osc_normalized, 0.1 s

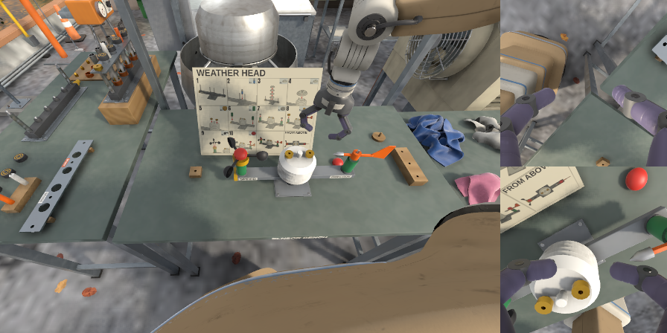R 401 -372 180, 2 1 -100, -78 -62 -2, 47, tips 0 -32 130, 0 31 130. L 322 408 253, 0 0 -100, 94 34 0, 56, tips 0 37 146, 0 -36 146. Base. Camera 85 -26 599, 55 -22 -81, -37 -93 0

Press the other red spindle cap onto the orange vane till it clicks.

[-0.024, -0.161, -0.041, 0.002, -0.005, -0.049, 0.26, 0.000, 0.000, 0.000, 0.000, 0.000, 0.000, -0.001, -0.003, 0.001, 0.000, 0.000, 0.000, 0.10, 0.000, 0.000, 0.000, 0.000, 0.000, 0.000, 0.000, 0.000, 0.000]
